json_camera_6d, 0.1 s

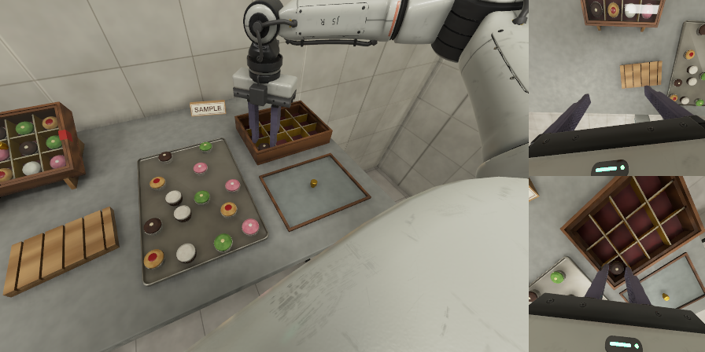R 0 -97 558, 0 66 75, 93 28 -24, 38. L -469 54 228, 0 65 76, 83 -42 36, 128. Head -33 49. Camera 409, 0 -65 -76
{"right": {"position": [0.000, -0.097, 0.558], "rotation": [0.366, -0.699, 0.614, 0.930, 0.278, -0.238], "gripper": 0.038}, "left": {"position": [-0.469, 0.054, 0.228], "rotation": [-0.551, -0.631, 0.546, 0.835, -0.417, 0.360], "gripper": 0.128}, "head": [-0.583, 0.858]}

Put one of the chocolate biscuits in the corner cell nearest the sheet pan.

{"right": {"position": [0.000, -0.097, 0.558], "rotation": [0.366, -0.700, 0.614, 0.930, 0.278, -0.238], "gripper": 0.035}, "left": {"position": [-0.470, 0.054, 0.228], "rotation": [-0.549, -0.632, 0.547, 0.836, -0.416, 0.359], "gripper": 0.128}, "head": [-0.582, 0.858]}
